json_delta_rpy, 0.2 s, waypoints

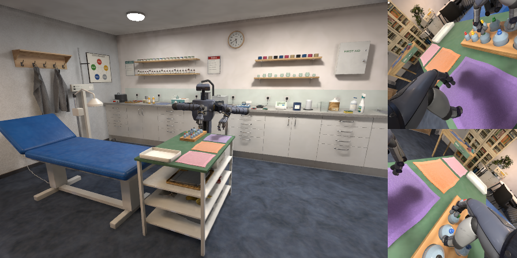R 493 68 122, 1 -1 -100, 100 2 1, 57, tips 15 11 124, 24 83 125, 6 83 125, -10 40 66, -21 39 60. L 508 300 105, 1 0 -100, -88 47 -1, 56, tips 15 -11 125, 24 -82 126, 6 -83 125, -10 -40 66, -22 -39 59. Base. Camera 2617 545 625, -94 -25 -24, -25 97 -1

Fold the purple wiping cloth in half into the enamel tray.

{"right": {"position": {"x": 5.5, "y": 30.8, "z": -17.8}, "rotation": {"roll": 0.1, "pitch": -0.3, "yaw": -1.0}}, "left": {"position": {"x": 12.4, "y": 20.4, "z": -12.3}, "rotation": {"roll": -0.3, "pitch": 0.0, "yaw": 2.8}, "thumb": {"thumb_x": 0.1, "thumb_y": 0.2, "thumb_z": 0.0}, "index": {"index_x": -0.1, "index_y": 0.2, "index_z": -0.5}, "middle": {"middle_x": 0.0, "middle_y": 0.4, "middle_z": 0.0}, "ring": {"ring_x": 0.0, "ring_y": 0.0, "ring_z": -0.2}, "little": {"little_x": 0.7, "little_y": -0.1, "little_z": -0.5}}}
